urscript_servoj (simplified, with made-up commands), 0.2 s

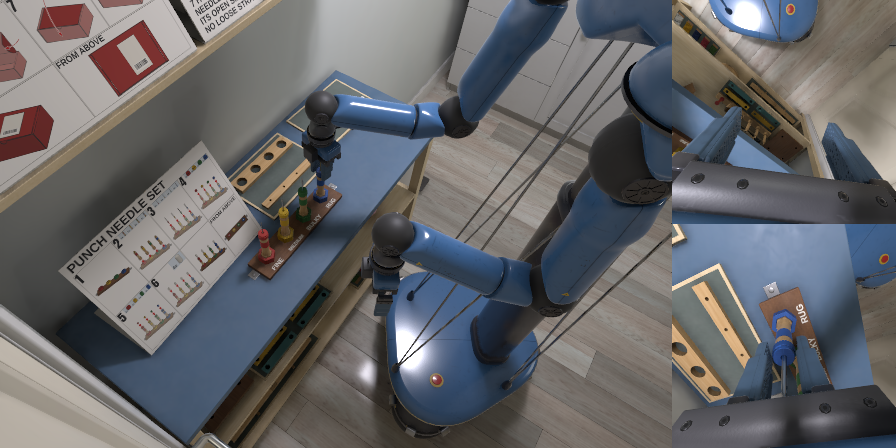R joints -1 8 93 0 -101 -42, 488 -206 131, 0 0 -100, -69 72 0, 30. L joints -11 -10 123 0 -113 11, 353 161 183, 0 0 -100, 0 100 0, 94. Torso joints 837. Base. Camera 472 628 1143, -2 -55 -84, -100 -1 3
right: servoj([-0.0236, 0.1453, 1.6237, 0.0006, -1.7664, -0.7407])
right: rq_move(173)
left: servoj([-0.1970, -0.1806, 2.1464, -0.0002, -1.9660, 0.1967])
left: rq_move(0)
set_torso([0.837])
set_base([0.000, 0.000, 0.0000])

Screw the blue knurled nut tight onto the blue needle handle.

right: servoj([-0.0231, 0.1458, 1.6222, 0.0016, -1.7661, -1.1773])
set_base([0.000, 0.000, -0.0002])
